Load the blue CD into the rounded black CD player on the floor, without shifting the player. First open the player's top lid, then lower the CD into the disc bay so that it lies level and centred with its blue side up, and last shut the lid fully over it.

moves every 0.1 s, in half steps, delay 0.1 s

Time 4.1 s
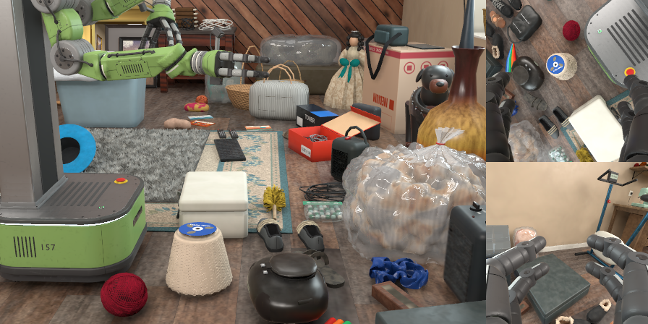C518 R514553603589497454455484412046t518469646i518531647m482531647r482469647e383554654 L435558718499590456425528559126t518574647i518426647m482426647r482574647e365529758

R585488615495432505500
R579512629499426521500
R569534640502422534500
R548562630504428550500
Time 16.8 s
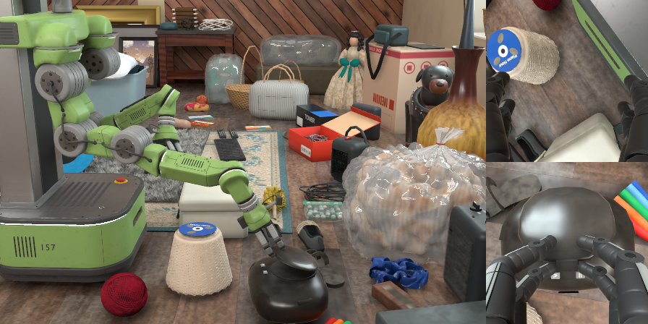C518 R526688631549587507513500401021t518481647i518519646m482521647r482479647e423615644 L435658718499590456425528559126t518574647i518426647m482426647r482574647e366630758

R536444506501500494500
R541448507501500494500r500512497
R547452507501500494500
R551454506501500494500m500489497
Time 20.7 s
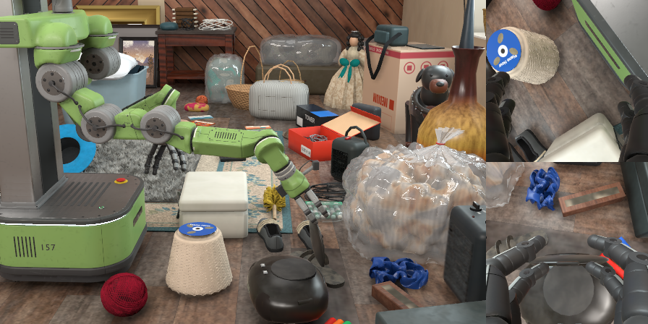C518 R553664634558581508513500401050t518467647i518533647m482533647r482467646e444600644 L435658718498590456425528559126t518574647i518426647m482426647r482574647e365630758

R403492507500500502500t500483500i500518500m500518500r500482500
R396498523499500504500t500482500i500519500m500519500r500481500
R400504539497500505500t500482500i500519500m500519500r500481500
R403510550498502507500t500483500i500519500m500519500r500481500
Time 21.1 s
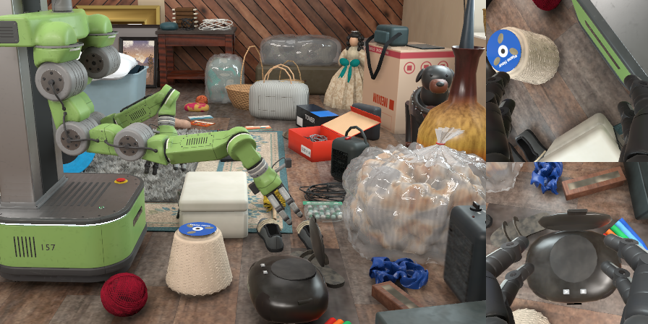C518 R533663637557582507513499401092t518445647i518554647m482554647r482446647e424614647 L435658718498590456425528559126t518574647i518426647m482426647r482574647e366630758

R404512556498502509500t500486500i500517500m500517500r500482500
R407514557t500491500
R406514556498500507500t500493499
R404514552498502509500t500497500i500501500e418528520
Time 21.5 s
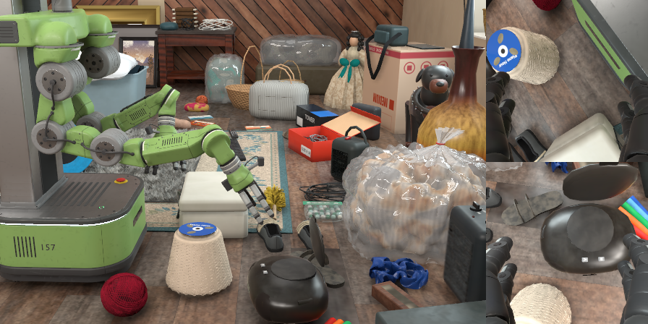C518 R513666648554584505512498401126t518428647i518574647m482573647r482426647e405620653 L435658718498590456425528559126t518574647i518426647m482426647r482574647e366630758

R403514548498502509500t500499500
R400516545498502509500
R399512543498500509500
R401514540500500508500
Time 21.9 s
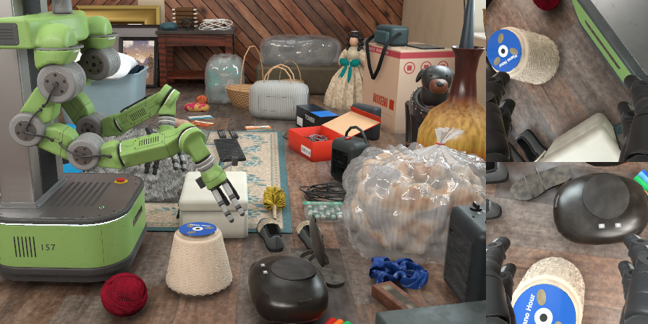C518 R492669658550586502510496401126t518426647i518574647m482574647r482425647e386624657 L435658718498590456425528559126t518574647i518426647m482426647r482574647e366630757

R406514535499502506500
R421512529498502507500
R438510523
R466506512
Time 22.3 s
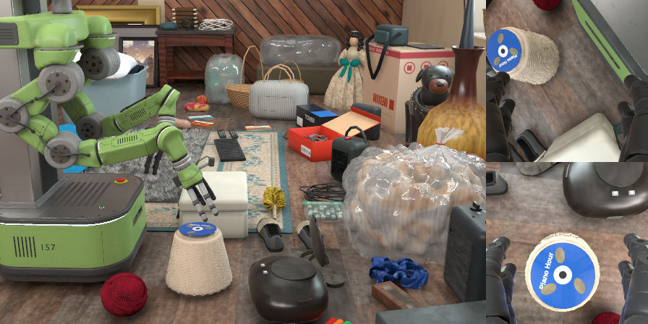C518 R474671665547588500509495401126t518426647i518574647m482574647r482425647e370623656 L435658718498590456425528559126t518574647i518426647m482426647r482574647e366630757

R488502503
R498500500
hold
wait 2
R496524501500500502500e500518500 Le500498500
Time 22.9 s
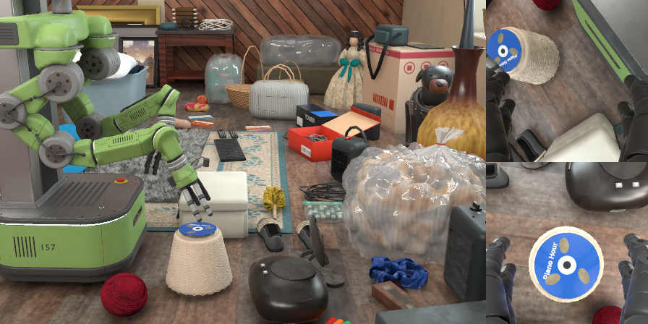C518 R471672666546589500509496401126t518426647i518574647m482574647r482425647e366622656 L435658718499590456425528559126t518574647i518426647m482426647r482574647e366630758

R492548500
R491556498
R495546497498500500500
R498540499
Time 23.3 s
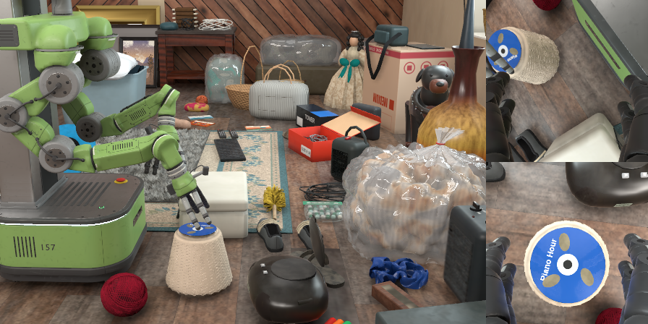C518 R470680666545589501510496401126t518426647i518574647m482574647r482425647e365626656 L435657718499590456425528559126t518574647i518426647m482426647r482574647e366630758

R498534499
R498522499
hold
hold
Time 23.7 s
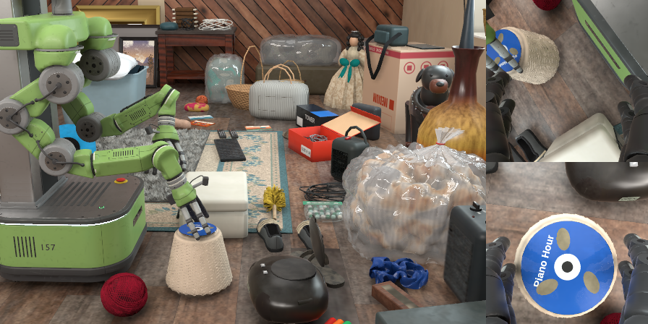C518 R469687666545589500510495401126t518426647i518574647m482574647r482425647e365628656 L435658718499590456425528559126t518574647i518426647m482426647r482574647e366630758

hold
Rt500505500i500495500m500495500r500506500
hold
hold
Rt500503499i500497499m500497499r500504499
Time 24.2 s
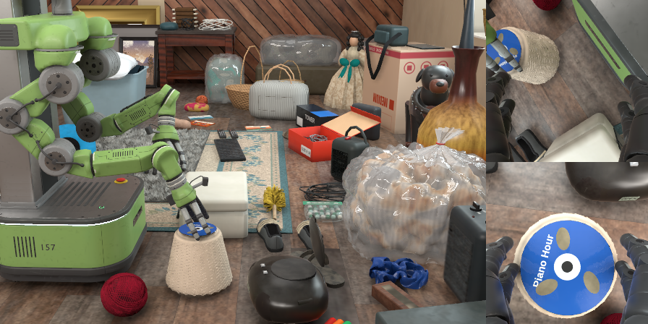C518 R469687666545589500509495401122t518431647i518569647m482569647r482430647e365628656 L435658718499590456425528559126t518574647i518426647m482426647r482574647e366630758

Ri500497500m500497500r500505500
Rt500503499i500496499m500497499r500505500
Rt500500501i500498500m500498500r500504501
Rt500503501i500494501m500494501r500508502
hold
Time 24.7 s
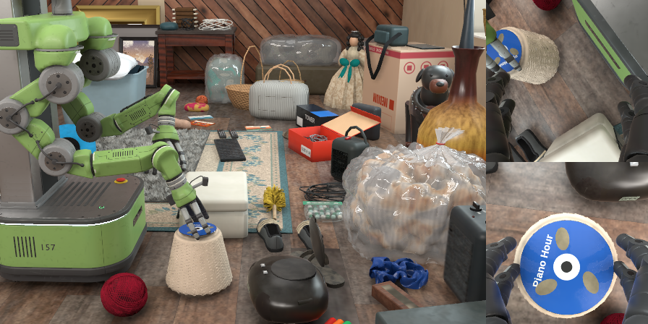C518 R469687666545589500509495401114t518434646i518564647m482565646r482432646e365628656 L435658718499590456425528559126t518574647i518426647m482426647r482574647e366630758

Rt500504500i500495501m500494501r500509502
R500490500t500502500
R500474502e500502500
R503460503t500498499i500505499m500501500r500502500e502510500 Le500500500
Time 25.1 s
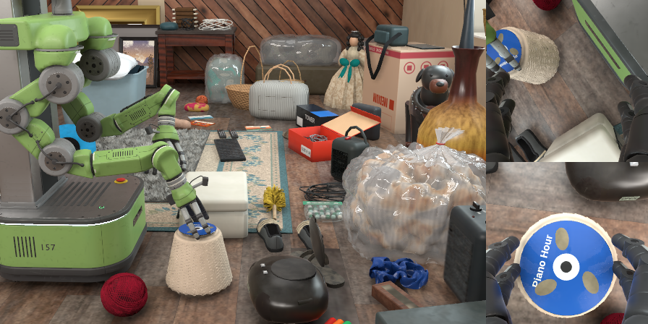C518 R469687666545589500509495401106t518438647i518560648m482564647r482434646e365628656 L435658718499590456425528559126t518574647i518426647m482426647r482574647e366630758

R501458504
R500468502r500502500
R500484502t500499500m500498500
hold
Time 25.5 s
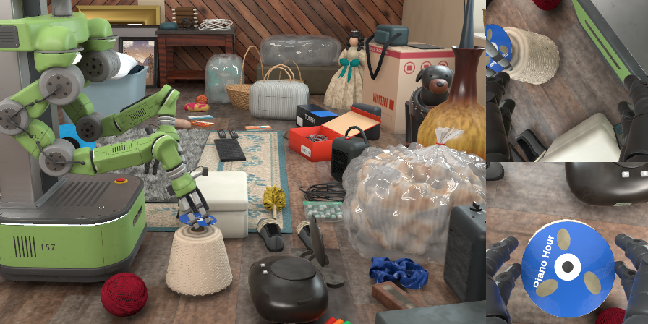C518 R469679666545589500509495401112t518436646i518564647m482566646r482434646e365628656 L435658718499590456425528559126t518574647i518426647m482426647r482574647e366630758

Rm500497500
Rr500503501
Rm500497501
Rm500497501
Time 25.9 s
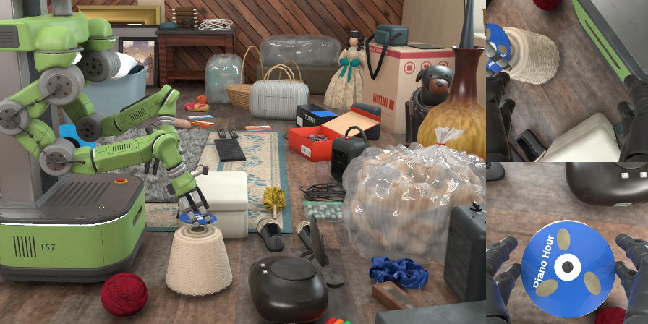C518 R469679666545589500509495401113t518435647i518564647m482566646r482434646e365628656 L435658718499590456425528559126t518574647i518426647m482426647r482574647e366630758

R500500498
Rm500496501
R500500500r500504501
hold
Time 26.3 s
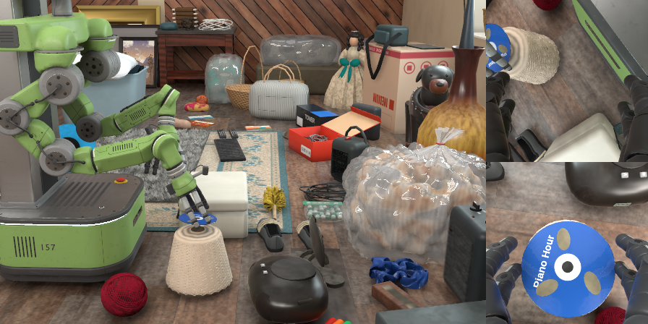C518 R469679666545589500509495401113t518435647i518564647m482566646r482435646e365628656 L435658718499590456425528559126t518574647i518426647m482426647r482574647e366630758

Rm500496501
Rm500495502
hold
hold
R521500487501500498500m500495501
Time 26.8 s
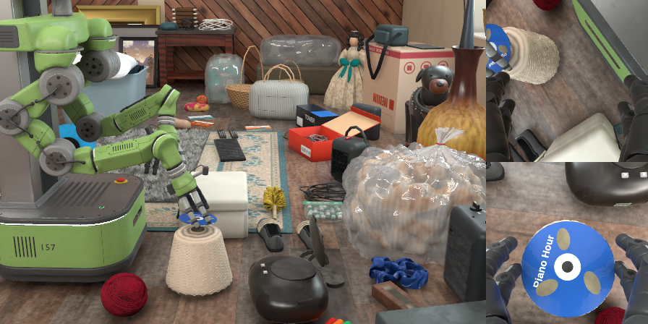C518 R470679666545589500509495401113t518435647i518564647m482565647r482435646e365628656 L435658718499590456425528559126t518574647i518426647m482426647r482574647e366630758

R545500473502498493500r500505502
R563500462504498491500
R574500455503498489500m500495501
R580500448503498487500
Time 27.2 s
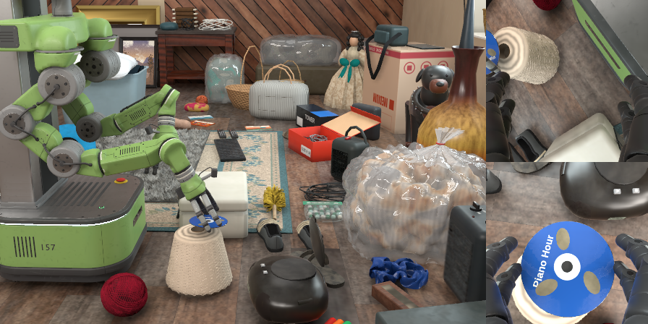C518 R480679660549587502510497401113t518435647i518564647m482565647r482434647e371630657 L435658718499590456425528559126t518574647i518426647m482426647r482574647e366630758

R583502443505498486500r500506501
R582506439505498486500
R577508436505500486500
R574510433503500487500r500506501
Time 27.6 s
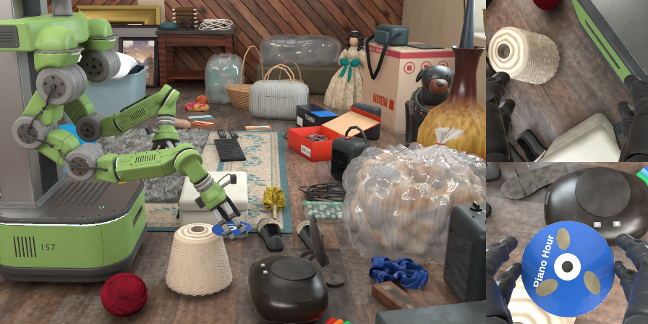C518 R498680648556583506512499401113t518435647i518564647m482565647r482435647e385632655 L435658718499590456425528559126t518574647i518426647m482426647r482574647e366630758

R574514433503498487500m500494501
R576518439503498489500
R578522450503500489500
R578524465502500491500r500506501
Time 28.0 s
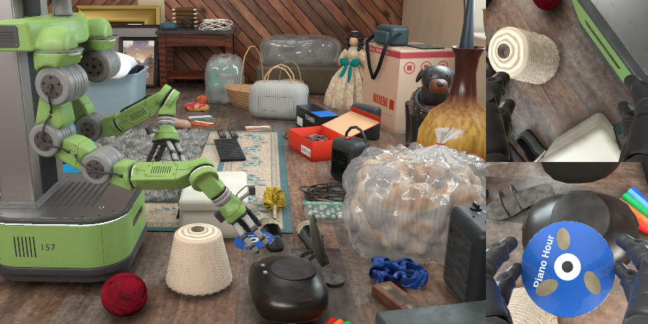C518 R514684635562578510513502401113t518435647i518564647m482565647r482435647e399633650 L435658718499590456425528559126t518574647i518426647m482426647r482574647e366630758

R577528479501500494500m500494501
R575528494
R573530503r500507501
R565528507
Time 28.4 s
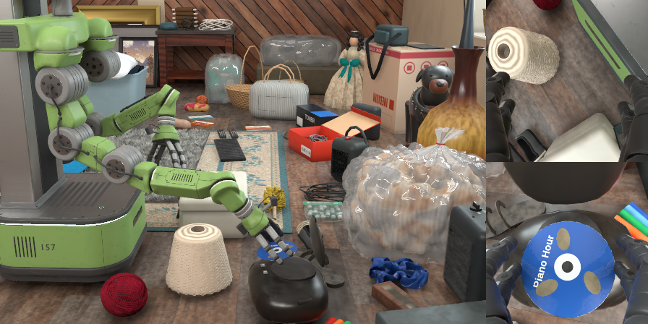C518 R531690631564576511513502401113t518435647i518564647m482565646r482435647e415630645 L435658718499590456425528559126t518574647i518426647m482426647r482574647e366630758

R551522508m500493501
R528510506
R509502504
hold
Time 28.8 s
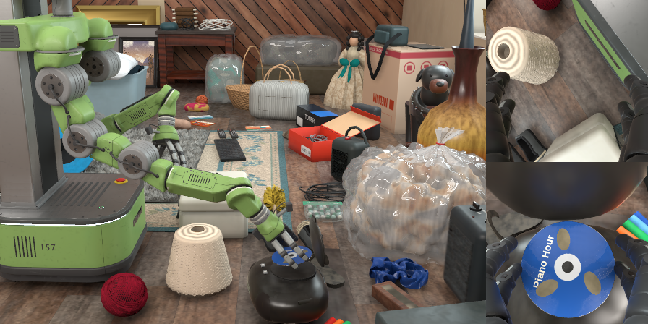C518 R540694632565576510513502401113t518435647i518564647m482565646r482435646e427626644 L435658718499590456425528559126t518574647i518426647m482426647r482574647e366630758

hold
hold
hold
R502512501
R506524501m500493502
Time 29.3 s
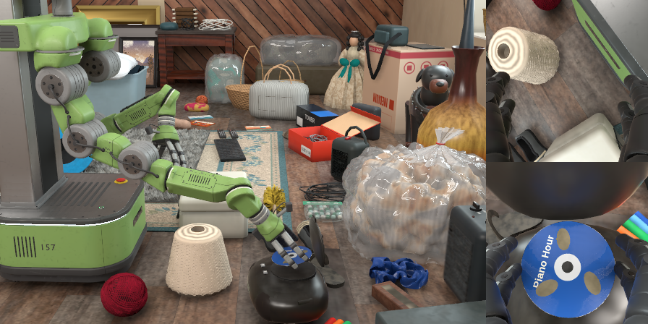C518 R540694632565575510513502401113t518435647i518564647m482565646r482435646e427627644 L435658718499590456425528559126t518574647i518426647m482426647r482574647e366630758

R506526501
R504518501
R500516502m500492502r500507502
R498514500
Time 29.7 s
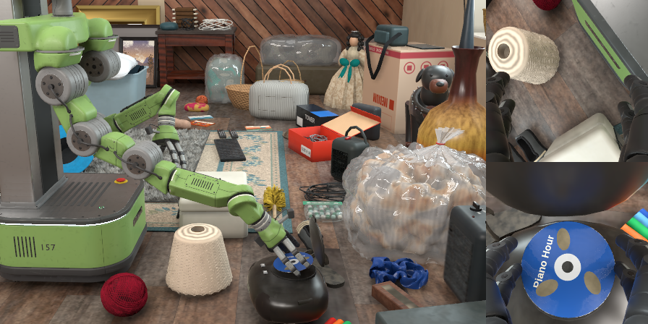C518 R541699633565575510513502401113t518435647i518564647m482565646r482435646e430626643 L435658718499590456425528559126t518574647i518426647m482426647r482574647e366630758

R500508500
Rr500508502
R498500500
hold
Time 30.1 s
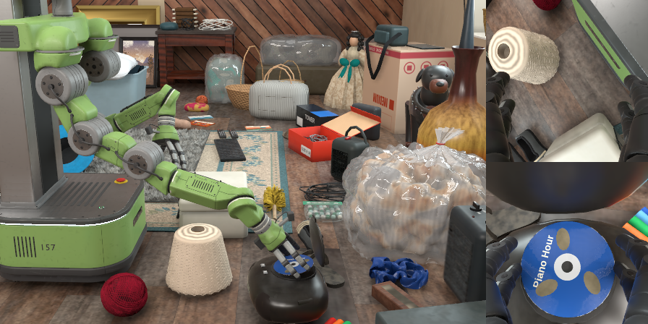C518 R541701633565575510513502401113t518435647i518564647m482565647r482435647e430627643 L435658718499590456425528559126t518574647i518426647m482426647r482574647e366630758

hold
Rt500494500i500506500m500499502r500502502
Ri500507500m500501502r500500502
Rm500502502r500499502
Rm500502501r500499501
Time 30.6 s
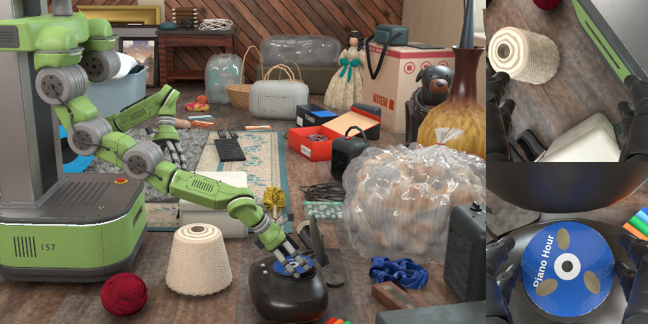C518 R541701633565575510513502401123t518431647i518569647m482566647r482434647e430627643 L435658718499590456425528559126t518574647i518426647m482426647r482574647e366630758

R500500500m500502500r500498500
Rm500503500r500497499
Rm500503499r500496498
Rm500503499
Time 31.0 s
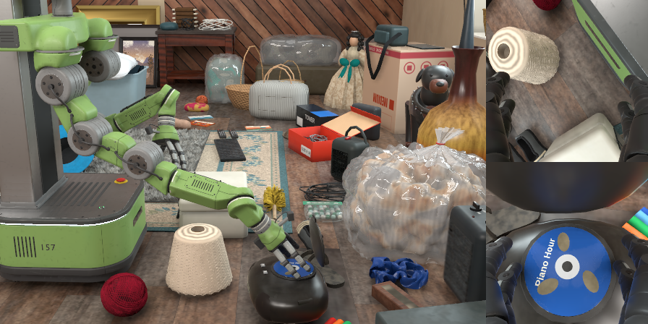C518 R541701633565575510513501401126t518429647i518571647m482568648r482432648e430627643 L435658718499590456425528559126t518574647i518426647m482426647r482574647e366630758

Rm500502499
Rm500502499
Rm500502499
R498488500
R494472499m500501499
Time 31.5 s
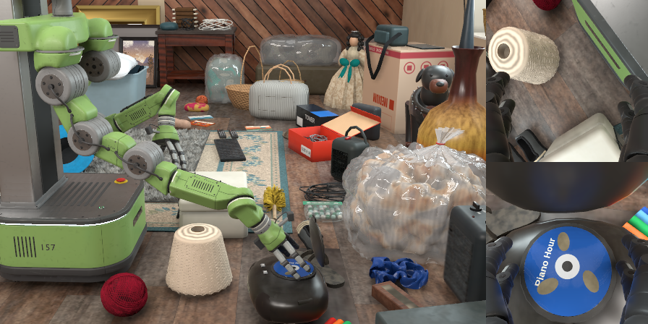C518 R541701633565576510513502401126t518429647i518571647m482571647r482429646e430627643 L435658718499590456425528559126t518574647i518426647m482426647r482574647e366630758

R491458498
R489458498m500499500
R494466499
hold
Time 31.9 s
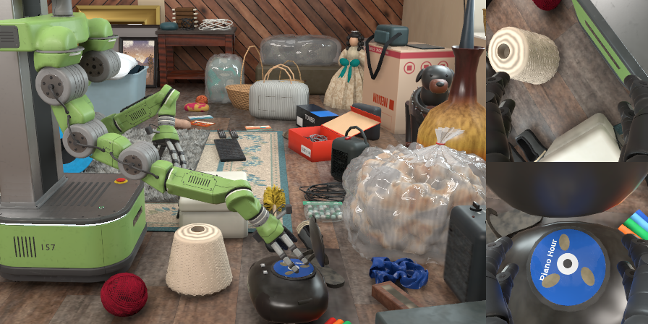C518 R539694632565575510513502401126t518429647i518571647m482572646r482429646e426627644 L435658718499590456425528559126t518574647i518426647m482426647r482574647e366630758

R500494500
hold
hold
R502472501499500502500t500506500i500495500m500494500r500506500
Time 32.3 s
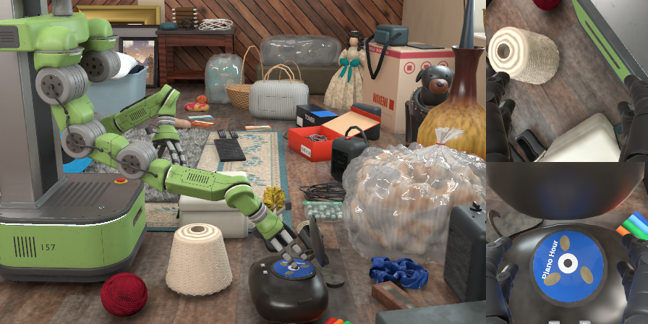C518 R539692632565575510513502401126t518429647i518571647m482571647r482429646e426627644 L435658718499590456425528559126t518574647i518426647m482426647r482574647e366630758

R502442501499500504500t500511500i500489500m500489500r500512500
R504418501499500504500t500511500i500489500m500488500r500512500
R502414501498500507500t500508500i500489500m500489500r500512500
R504408501496500507500t500505500i500489500m500489500r500512500
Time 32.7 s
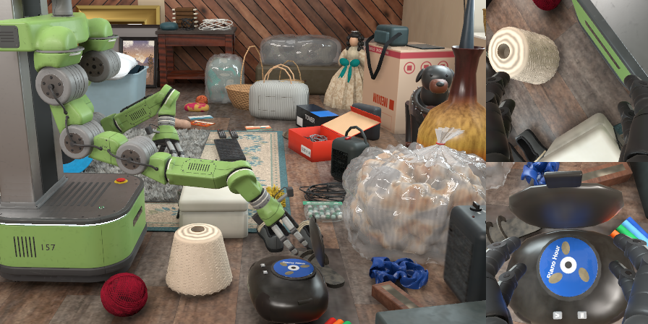C518 R540680632563577509513501401105t518440647i518561647m482560647r482441647e426623644 L435658718499590456425528559126t518574647i518426647m482426647r482574647e366630758

R509408502498500507500t500504500i500489500m500489500r500512500
R521422503498500507500t500505500i500489500m500489500r500512500
R534442504499500506500t500507500i500489500m500489500r500512500
R545466506t500508500i500489500m500488500r500512500
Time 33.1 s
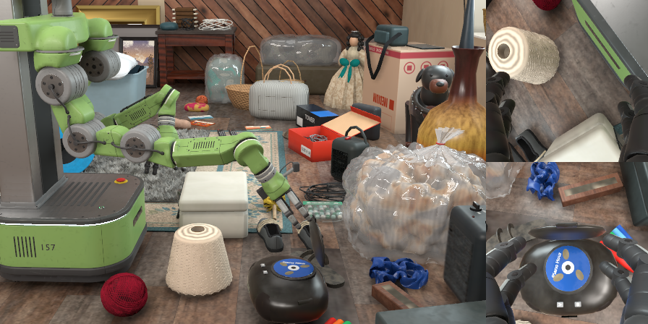C518 R543663633559580507513500401086t518446647i518548647m482547647r482454647e429615645 L435658718499590456425528559126t518574647i518426647m482426647r482574647e366630758

R553484508t500509500i500489500m500488500r500512500
R551498508t500509500i500488500m500489500r500505500e551476498 Le500498500
R543504506t500509500i500495500m500495500r500505500
R526514504t500509500i500495500m500495500r500504500
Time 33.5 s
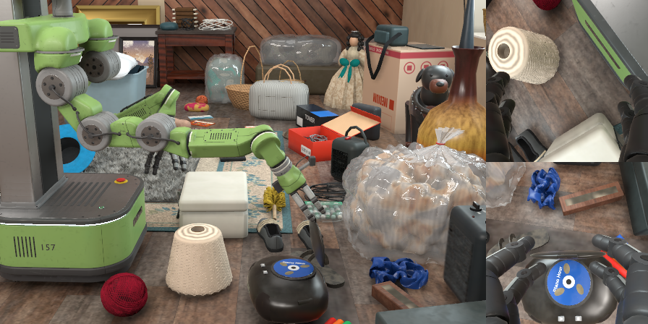C518 R553661634558581508513501401062t518457647i518535647m482534647r482465647e440606644 L435658718499590456425528559126t518574647i518426647m482426647r482574647e366630758

R513516501t500511500i500497500
R504514501t500508499i500484497m500484497r500514497
Rt500501500i500498500m500499500r500501500
Rt500503499i500497499m500498499r500502499
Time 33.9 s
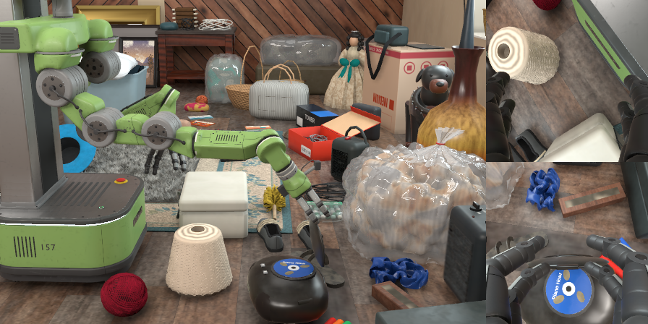C518 R556664635558581508513500401043t518468646i518527646m482526646r482474646e444605644 L435658718499590456425528559126t518574647i518426647m482426647r482574647e366630758

R498500500t500501500i500506501m500507501r500494501
Rt500503500i500497500m500497500r500502500
Rt500507501r500508501
Rt500511500i500491500m500490500r500510500
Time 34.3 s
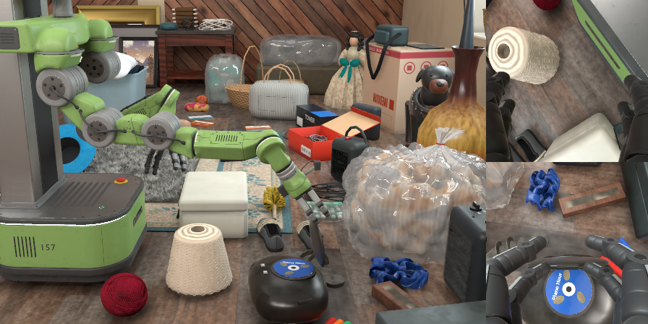C518 R556664635558581508513500401042t518470646i518528646m482528646r482472646e444605644 L435658718499590456425528559126t518574647i518426647m482426647r482574647e366630758

Rt500510500i500495500m500496500r500504500
Ri500496500m500496500r500504500
Rt500501499r500503499
Rt500503499i500494498m500492498r500509498
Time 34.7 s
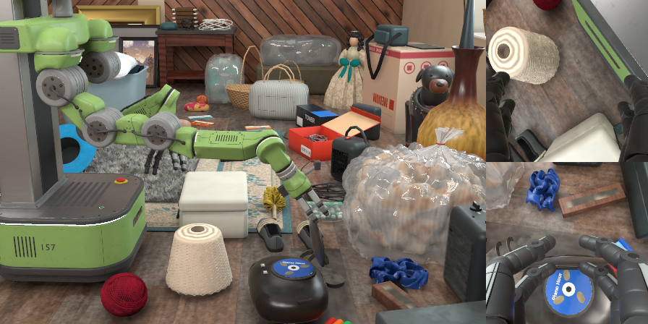C518 R556664635558581508513500401025t518480647i518521646m482522647r482478647e444605644 L435658718499590456425528559126t518574647i518426647m482426647r482574647e366630758

Rt500506497i500489496m500487496r500513496
Rt500508497i500488495m500485495r500515495
Ri500491497
Ri500496499
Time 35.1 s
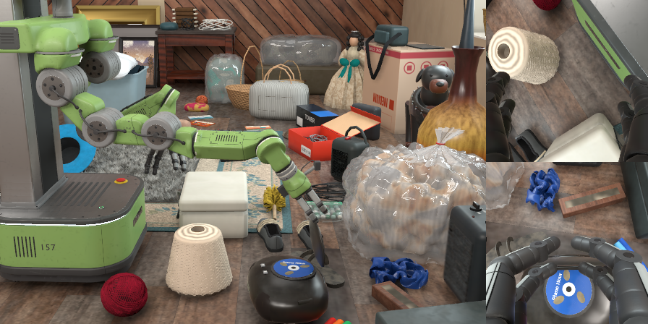C518 R556664635558581508513500401008t518487644i518511642m482521646r482480646e444605644 L435658718499590456425528559126t518574647i518426647m482426647r482574647e366630758

Ri500499500
Rt500493504i500510505m500498501r500501501
hold
Rt500494503i500509504m500497500r500502500
Rm500495499
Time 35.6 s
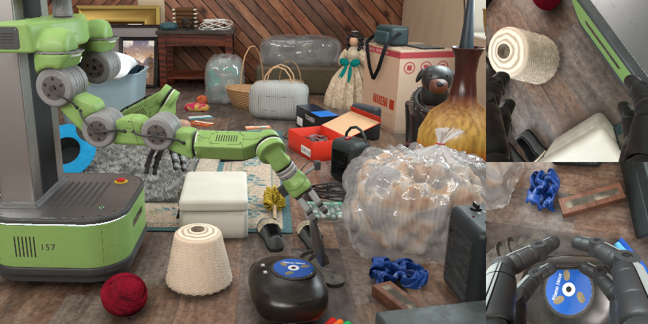C518 R556664635558581508513500401016t518483646i518515646m482522647r482479647e444605644 L435658718499590456425528559126t518574647i518426647m482426647r482574647e366630758

R494500499
R487502499498500500500m500494499r500504499
R479502497499500502500
R472504496r500505499
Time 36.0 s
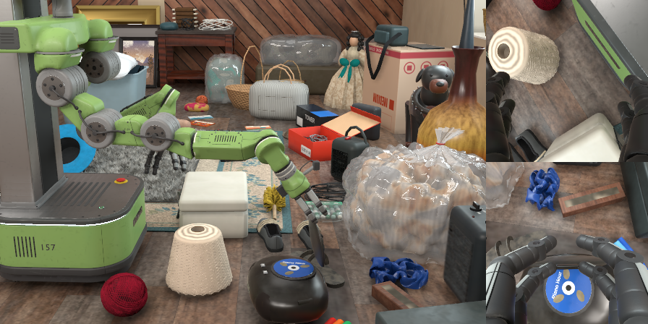C518 R555664635558581507513500401021t518481647i518519647m482521647r482479647e443606644 L435658718499590456425528559126t518574647i518426647m482426647r482574647e366630758

R464508494500500502500m500493498e469532499 Le500498500
R457512494501500504500r500506499e465534500
R453518493499500504500r500506498e463532501
R452524495499500504500m500493498r500507498e461532501
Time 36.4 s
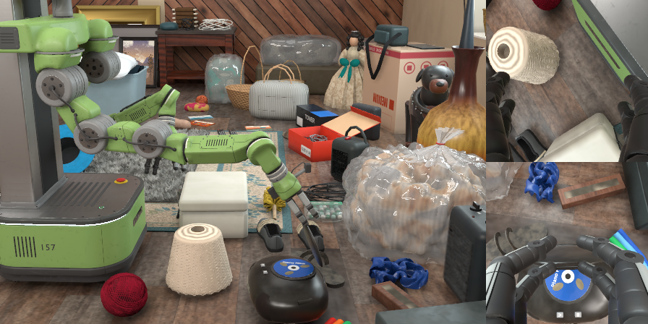C518 R548666633557582507513500401021t518481647i518519647m482521647r482478647e437612644 L435658718498590456425528559126t518574647i518426647m482426647r482574647e365629758

R450528496499500504500
R451534493499500506500m500492497r500507498
R455538492r500508498
R457542494499498504500m500491497
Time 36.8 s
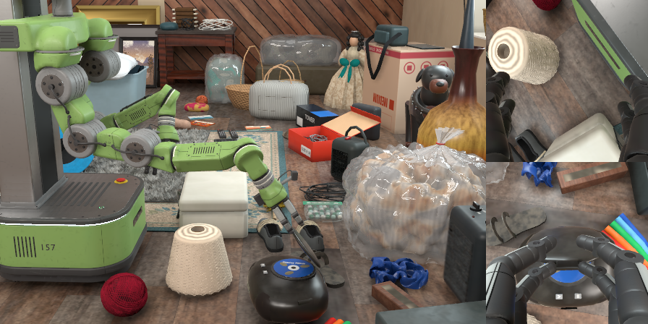C518 R537672632554584507513500401021t518481647i518519647m482521647r482479647e428619645 L435658718498590456425528559126t518574647i518426647m482426647r482574647e365629758

R460546495499500504500r500509497
R466546496499500504500
R470550497499500506500m500491497
R474548496r500510497
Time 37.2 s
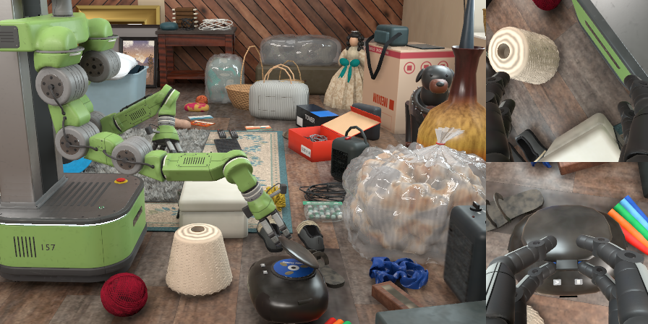C518 R529682631551586506513500401021t518481647i518519647m482521647r482479647e422624645 L435658718499590456425528559126t518574647i518426647m482426647r482574647e365629758

R479546497499500504500m500490497
R485540497
R492532500500500502500r500511497
R492528500500500502500
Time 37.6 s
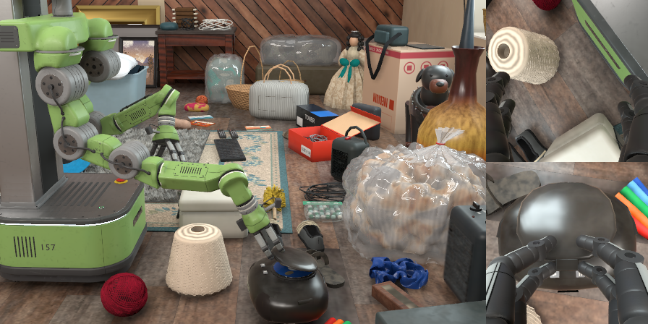C518 R524692630549587506513500401021t518481647i518519647m482520647r482479647e420627645 L435658718499590456425528559126t518574647i518426647m482426647r482574647e365629758

R496520499m500489497
R496516499499500502500r500512496
R498512499m500489496
R498510500m500489496r500513496
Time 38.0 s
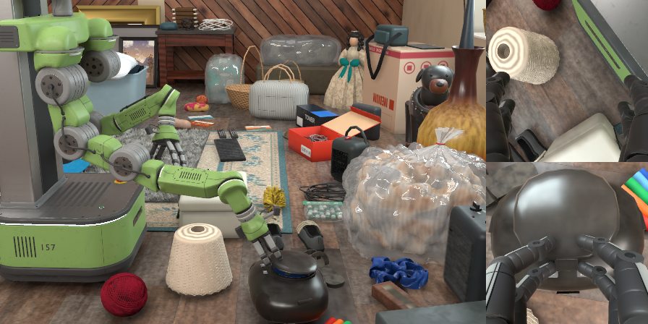C518 R523697630547588506513500401021t518481647i518519647m482520647r482479647e420628645 L435658718499590456425528559126t518574647i518426647m482426647r482574647e365629758

R498506500m500488496
R498504500r500513495
R498504500r500514495
R500504500
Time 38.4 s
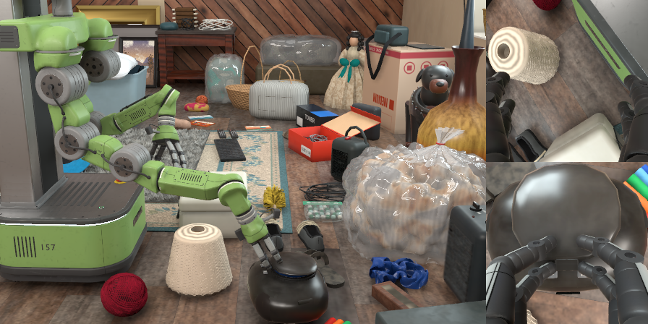C518 R523699630547588506513500401021t518481647i518519647m482520647r482479647e420629645 L435658718499590456425528559126t518574647i518426647m482426647r482574647e365629758

Rm500487496
R498500500r500514495
R498502500r500515495
R500502500500500502500
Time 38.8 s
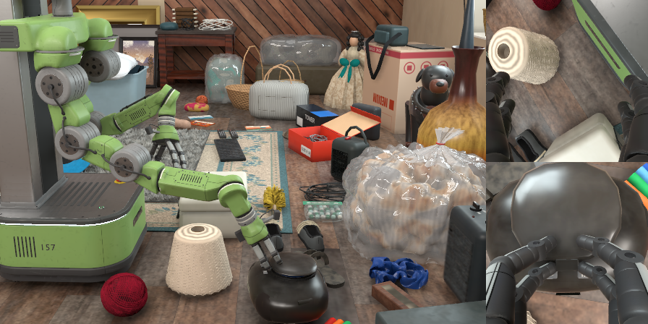C518 R523700630547588506513500401021t518481647i518519647m482520647r482479647e420629645 L435658718499590456425528559126t518574647i518426647m482426647r482574647e365629758

hold
Rm500486496
Rr500516495
Rm500486495
Rt500497500i500503500m500488495r500513495
Rt500492500i500509500m500494496r500507496
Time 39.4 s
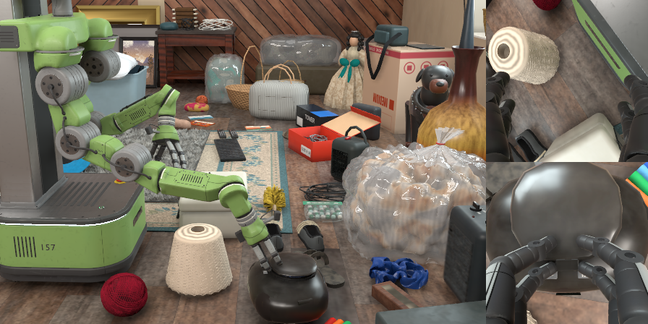C518 R523701630546588506513500401021t518481647i518519647m482520647r482479647e421629645 L435658718499590456425528559126t518574647i518426647m482426647r482574647e365629758

Rt500488500i500512500m500500497r500502496
Rm500502498r500500497
Rm500503499r500498498
Ri500504500m500504499r500497499
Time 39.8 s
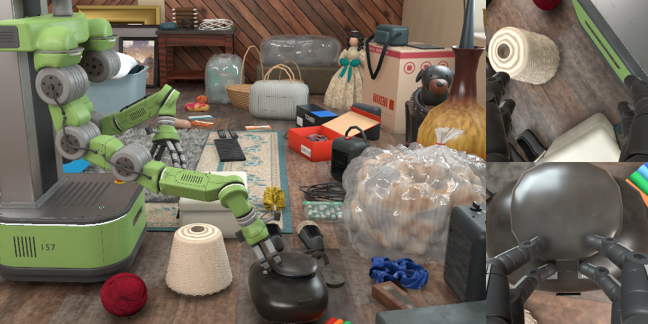C518 R523701630546588506513500401043t518470647i518529647m482522645r482478644e421629645 L435658718499590456425528559126t518574647i518426647m482426647r482574647e365629758

Rm500506501r500496500
Ri500501500m500507502r500494502
Rr500494503
Rr500495502
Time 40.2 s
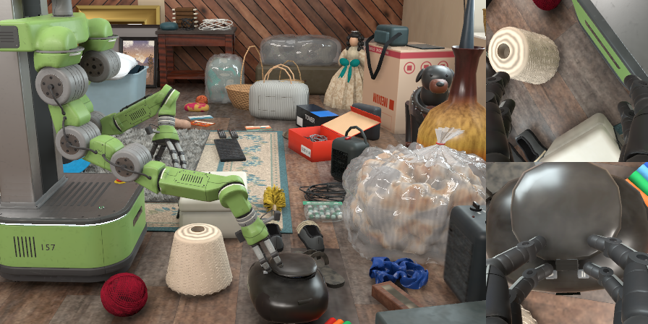C518 R523701630546588506513500401047t518469647i518532647m482529646r482473645e421629645 L435658718499590456425528559126t518574647i518426647m482426647r482574647e365629758

Rr500497501
hold
hold
R496472499t500495500i500505500m500506500r500494500
R491442498t500493500i500507500m500508500r500492500
